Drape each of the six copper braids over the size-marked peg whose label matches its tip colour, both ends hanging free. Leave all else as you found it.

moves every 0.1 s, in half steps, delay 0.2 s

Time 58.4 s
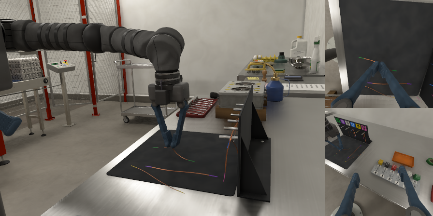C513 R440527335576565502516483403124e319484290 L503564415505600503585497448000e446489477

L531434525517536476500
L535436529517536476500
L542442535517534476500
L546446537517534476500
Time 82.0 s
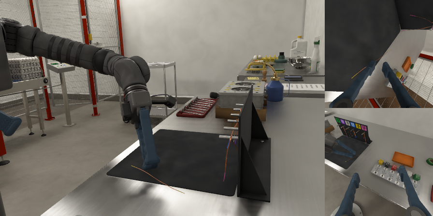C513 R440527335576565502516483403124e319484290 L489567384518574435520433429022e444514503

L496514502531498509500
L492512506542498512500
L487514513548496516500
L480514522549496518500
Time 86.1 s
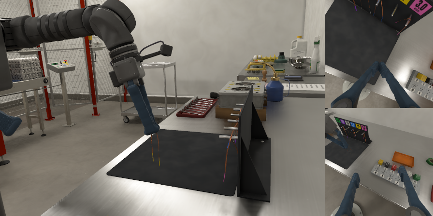C513 R440527335576565502516483403124e319483290 L493546391532594485487488402000e447476481

L558460500494536470500
L562464498494536470500
L564468499492536471500
L566474498492536471500
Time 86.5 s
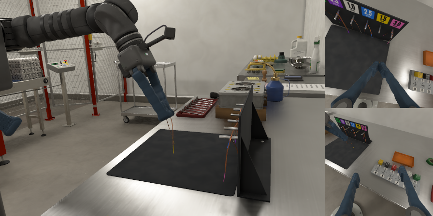C513 R440527335576565502516483403124e319484290 L504538391544585471461489408000e448475488

L567478495492536471500
L568484493494536470500
L567488491494536470500
L562494489494530474500
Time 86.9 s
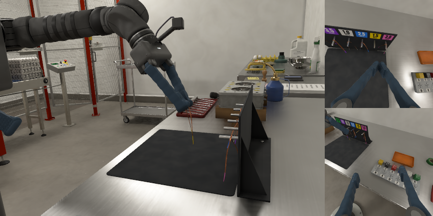C513 R440527335576565502516483403124e319484290 L514534390549577459444492418000e449479493

L555498488494524479500
L552506483495516487500
L556512478
L554522479
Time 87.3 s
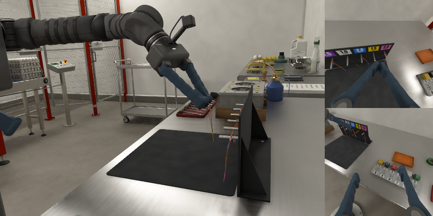C513 R440527335576565502516483403124e319484290 L524533388551568448430499429000e449484493

L546530481
L534532487
L522534491
L513528495
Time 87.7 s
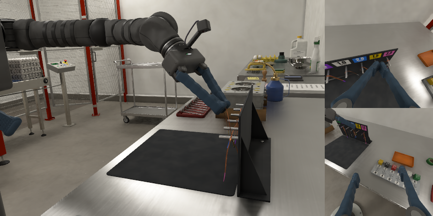C513 R440527335576565502516483403124e319484290 L533538384551567446428499431000e448489484

L507524496
L504514498
hold
L500502500
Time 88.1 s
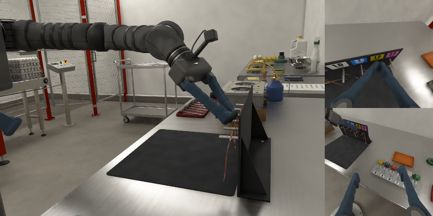C513 R440527335576565502516483403124e319484290 L535542383551567446428500431000e447491481

hold
hold
hold
hold
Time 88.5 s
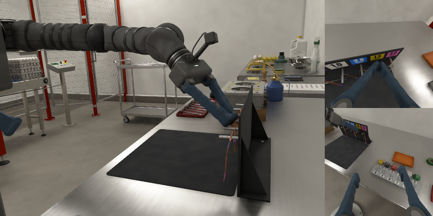C513 R440527335576565502516483403124e319484290 L535542383551567446428500430000e447492481

hold
hold
hold
hold
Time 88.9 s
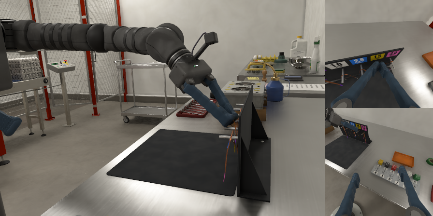C513 R440527335576565502516483403124e319484290 L535542383551567446428500430000e447492481

hold
hold
hold
hold
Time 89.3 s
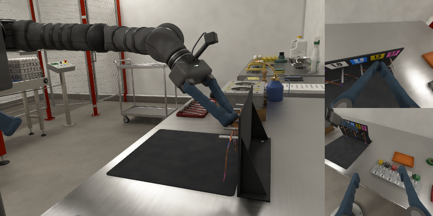C513 R440527335576565502516483403124e319484290 L535542383551567446428500430000e447492481

hold
hold
hold
hold
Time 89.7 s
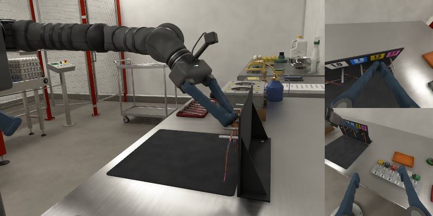C513 R440527335576565502516483403124e319484290 L535542383551567446428500430000e447492481

hold
hold
hold
hold
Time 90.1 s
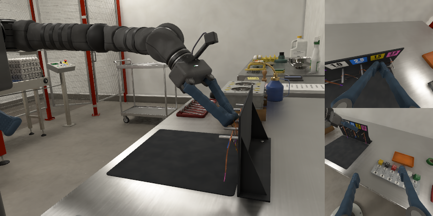C513 R440527335576565502516483403124e319484290 L535542383551567446428500430000e447492481

hold
hold
hold
hold
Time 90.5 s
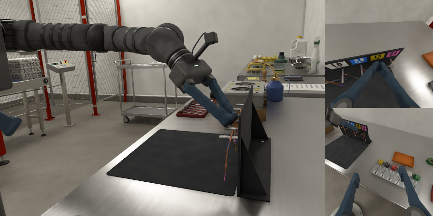C513 R440527335576565502516483403124e319484290 L535542383551567446428500430000e447492481

hold
hold
hold
hold
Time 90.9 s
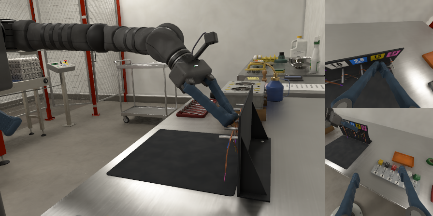C513 R440527335576565502516483403124e319484290 L535542383551567446428500430000e447492481

hold
L500500500500500500519
hold
hold
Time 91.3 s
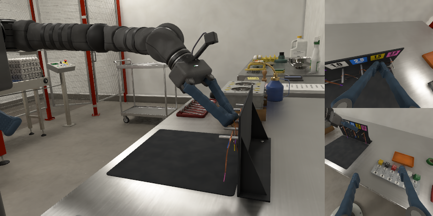C513 R440527335576565502516483403124e319484290 L535542383551567446428500430000e447492481

hold
hold
hold
hold
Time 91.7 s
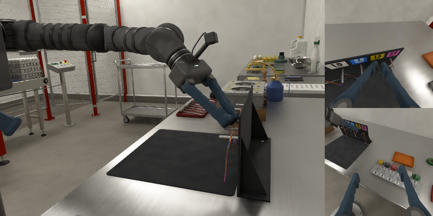C513 R440527335576565502516483403124e319484290 L535542383551567446428500430019e447492481

hold
hold
hold
L491486505500500500503
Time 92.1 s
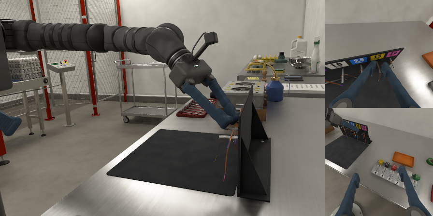C513 R440527335576565502516483403124e319484290 L535542383551567446428500430019e447492481

L481472507
L469460514
L457458517500500500540
L442456523500500500539
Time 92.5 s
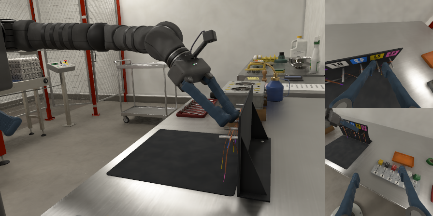C513 R440527335576565502516483403124e319484290 L533539384552567446428500430019e448489485

L429452527
L418454533e501450578
L414458534
L416464533
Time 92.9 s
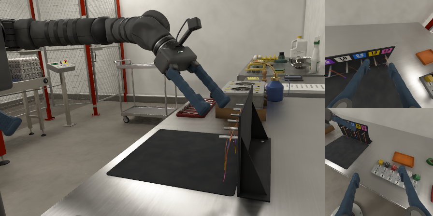C513 R440527335576565502516483403124e319483290 L521531389552566447428500430060e449482498

L423472530
L442480523
L461488515
L478496509
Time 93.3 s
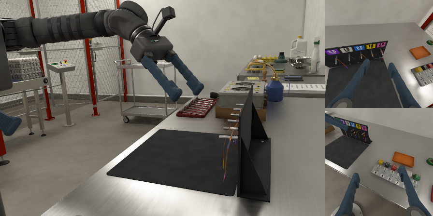C513 R440527335576565502516483403124e319483290 L510526394552566446428500430060e448477508

L490498503
hold
hold
hold
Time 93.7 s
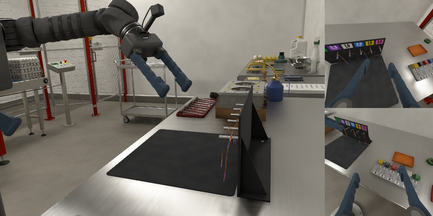C513 R440527335576565502516483403124e319484290 L506525395552567446428500430060e448476510

hold
hold
hold
hold
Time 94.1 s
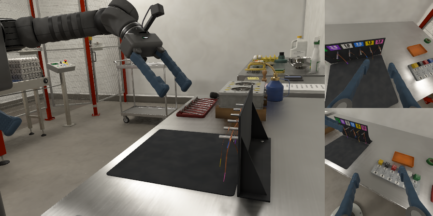C513 R440527335576565502516483403124e319484290 L506525395552567446428500430060e448476510

hold
hold
hold
hold
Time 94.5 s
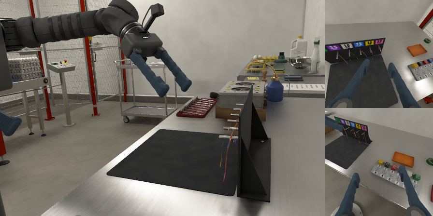C513 R440527335576565502516483403124e319484290 L506525395552567446428500430060e448476510

hold
hold
hold
hold
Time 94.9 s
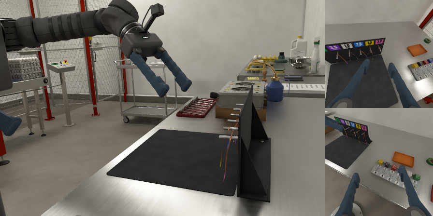C513 R440527335576565502516483403124e319484290 L506525395552567446428500430060e448476510

done
